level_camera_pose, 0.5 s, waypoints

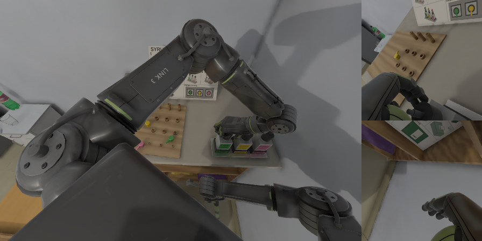R 193 732 51, 23 75 -62, 58 41 70, 96, tips 15 -12 123, 21 106 124, 4 106 125, -13 107 122, -28 104 102. L 194 484 286, -1 100 -2, 83 0 -56, 43, tips 15 -18 125, 24 -75 125, 6 -76 125, -10 -40 66, -21 -39 59. Base. Head 37 53. Camera 1417, 0 80 60, 100 0 0
R548683263523575438558541570096t500500500i500500500m500500500r500500500l500500500 L548621322499600498583500444043t500500500i500500500m500500500r500500500l500500500 B500500500 E500500

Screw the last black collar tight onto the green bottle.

R548683263523575438559540570096 L549620322500600499591500459043i500499500l500500499
